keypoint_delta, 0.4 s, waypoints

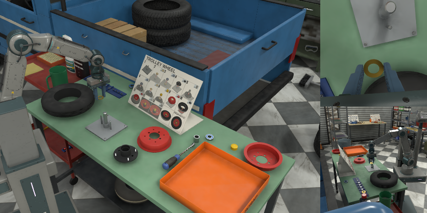R -308 923 1426, 0 100 1, -76 0 -65, 35. Base. Camera 1939, 1 57 82, 100 -1 0

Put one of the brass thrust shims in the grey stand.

R535513406491500500507499497 B500500500
